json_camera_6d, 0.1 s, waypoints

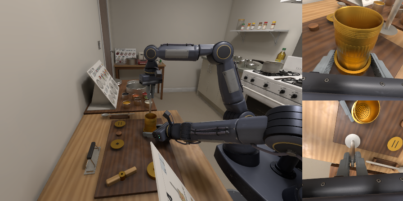R -4 -24 762, -2 90 43, -89 17 -42, 11. L -2 155 735, -70 12 71, 65 -32 69, 73. Base. Camera 1323, 2 -90 -43
{"right": {"position": [-0.004, -0.024, 0.762], "rotation": [0.449, 0.391, -0.803, -0.893, 0.173, -0.415], "gripper": 0.011}, "left": {"position": [-0.002, 0.155, 0.735], "rotation": [-0.304, -0.942, -0.144, 0.649, -0.315, 0.693], "gripper": 0.073}, "base": [0.000, 0.000, 0.000]}

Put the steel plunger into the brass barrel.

{"right": {"position": [0.000, -0.083, 0.684], "rotation": [0.841, 0.251, -0.479, -0.541, 0.352, -0.764], "gripper": 0.009}, "left": {"position": [-0.002, 0.155, 0.735], "rotation": [-0.303, -0.944, -0.132, 0.649, -0.306, 0.697], "gripper": 0.064}, "base": [0.000, 0.000, 0.000]}
